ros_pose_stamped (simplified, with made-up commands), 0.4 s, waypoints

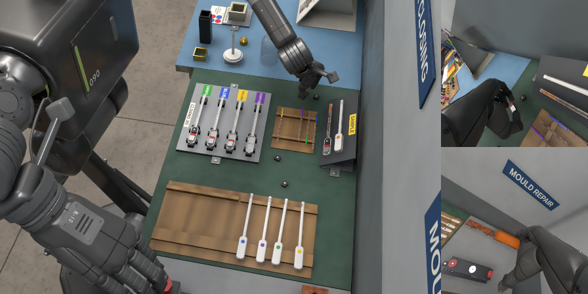R 311 -382 494, 0 0 -100, 100 0 0, 96, tips 15 -12 123, 21 106 124, 4 106 125, -13 107 122, -28 104 102. L 407 434 28, -2 -6 -100, -27 -96 6, 12, tips 17 -28 107, 17 -66 108, 6 -44 74, -10 -40 66, -22 -39 59. Base. Camera 532 -590 1102, -22 56 -80, 93 36 0
right_pose: {position: {x: 0.3111, y: -0.3821, z: 0.4944}, orientation: {x: -0.707, y: -0.707, z: -0.001, w: 0.001}}
right_gripper: {position: 0.0960}
right_thumb: {thumb_x: 0.0149, thumb_y: -0.0120, thumb_z: 0.1231}
right_index: {index_x: 0.0211, index_y: 0.1056, index_z: 0.1242}
right_middle: {middle_x: 0.0039, middle_y: 0.1063, middle_z: 0.1253}
right_ring: {ring_x: -0.0125, ring_y: 0.1067, ring_z: 0.1216}
right_little: {little_x: -0.0282, little_y: 0.1044, little_z: 0.1022}
left_pose: {position: {x: 0.4066, y: 0.4336, z: 0.0280}, orientation: {x: 0.990, y: -0.134, z: -0.007, w: 0.031}}
left_gripper: {position: 0.0115}
left_thumb: {thumb_x: 0.0171, thumb_y: -0.0282, thumb_z: 0.1068}
left_index: {index_x: 0.0175, index_y: -0.0659, index_z: 0.1083}
left_middle: {middle_x: 0.0059, middle_y: -0.0436, middle_z: 0.0738}
left_ring: {ring_x: -0.0096, ring_y: -0.0398, ring_z: 0.0656}
left_little: {little_x: -0.0216, little_y: -0.0389, little_z: 0.0591}
base: {forward: 0.0000, left: 0.0000, turn_left: 0.000}

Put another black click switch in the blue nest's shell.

right_pose: {position: {x: 0.3113, y: -0.3822, z: 0.4941}, orientation: {x: -0.707, y: -0.707, z: 0.000, w: 0.000}}
left_pose: {position: {x: 0.4275, y: 0.4523, z: 0.0152}, orientation: {x: 0.998, y: -0.057, z: 0.000, w: 0.000}}
left_thumb: {thumb_x: 0.0170, thumb_y: -0.0281, thumb_z: 0.1068}
left_index: {index_x: 0.0174, index_y: -0.0659, index_z: 0.1082}
left_middle: {middle_x: 0.0058, middle_y: -0.0436, middle_z: 0.0740}
left_ring: {ring_x: -0.0097, ring_y: -0.0402, ring_z: 0.0650}
left_little: {little_x: -0.0214, little_y: -0.0389, little_z: 0.0592}
base: {forward: -0.0007, left: 0.0003, turn_left: 0.000}
